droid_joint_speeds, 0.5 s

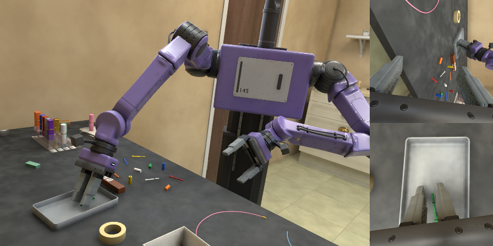R joints 111 -1 -30 82 -89 22 -80, 630 -450 24, 50 -17 -85, -32 -95 0, 20. L joints 39 38 98 130 -17 60 110, 392 -66 81, 59 -64 -49, 9 -55 83, 94. Torso joints 725. Camera 1292 -124 445, -96 -12 -27, -15 98 10

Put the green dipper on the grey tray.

[0.12, -0.05, -0.03, 0.11, -0.07, 0.04, 0.04, 0.78, 0.00, 0.00, 0.00, 0.00, 0.00, 0.00, 0.00, 0.00, 0.000]
